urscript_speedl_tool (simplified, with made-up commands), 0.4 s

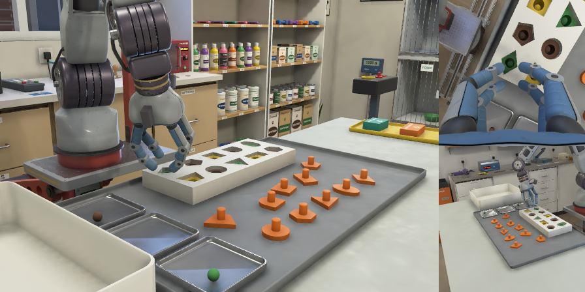R -98 244 783, 8 94 34, 97 -1 -22, 23, tips 18 -19 146, 18 19 146, -18 19 147, -18 -19 146. Base. Camera 318, 0 27 96, 100 -1 0

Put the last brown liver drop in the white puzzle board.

speedl(in_tool([-0.204, -0.090, -0.073, 0.00, 0.00, 0.00]), a=5)
rq_move(208)
set_thumb([0.000, 0.000, 0.000])
set_index([0.000, 0.000, 0.000])
set_middle([0.000, 0.000, 0.000])
set_ring([0.000, 0.000, 0.000])
set_base([0.000, 0.000, 0.000])
